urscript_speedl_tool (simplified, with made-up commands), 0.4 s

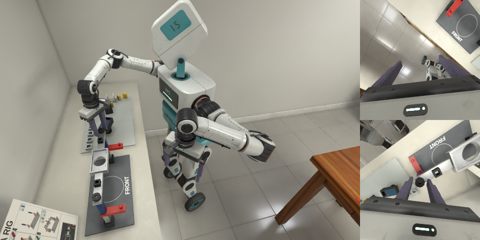R -377 713 693, 0 100 0, -42 0 -91, 48. L 36 640 422, 0 100 0, -87 0 49, 128. Base. Camera 989, 3 67 74, 100 -4 0

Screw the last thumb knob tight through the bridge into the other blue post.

right: speedl(in_tool([-0.002, 0.001, 0.001, 0.02, -0.01, -2.13]), a=5)
right: rq_move(159)
left: speedl(in_tool([0.000, 0.000, 0.000, 0.00, 0.00, 0.00]), a=5)
left: rq_move(0)
set_base([0.000, 0.000, 0.000])
